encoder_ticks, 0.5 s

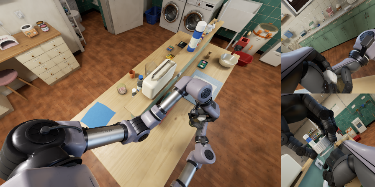R joints 12 -10 67 -95 39 161, 589 30 291, 18 97 -16, 98 -17 8, 0, tips 15 37 121, 21 54 123, 5 43 119, -11 49 121, -32 64 109. L joints 38 -13 80 -160 96 130, 576 -22 356, 0 0 -100, -47 88 0, 32, tips 15 -21 124, 22 -66 126, 5 -70 125, -12 -64 122, -32 -66 110. Torso joints 763. Base. Camera 204 51 921, 34 39 -86, 75 -66 0
2190,1938,2815,964,2488,3883,0,15,37,121,21,54,123,5,43,119,-11,49,121,-32,64,109,2485,1906,2957,232,3145,3530,32,15,-21,124,22,-66,126,5,-70,125,-12,-64,122,-32,-66,110,763,0,0,2048

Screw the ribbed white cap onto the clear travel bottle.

2236,1971,2761,980,2604,3881,0,16,51,117,21,46,120,5,41,117,-11,46,119,-33,62,109,2531,1923,2865,303,3178,3396,14,17,-47,117,21,-52,121,5,-60,123,-12,-62,122,-32,-63,110,763,0,0,2048
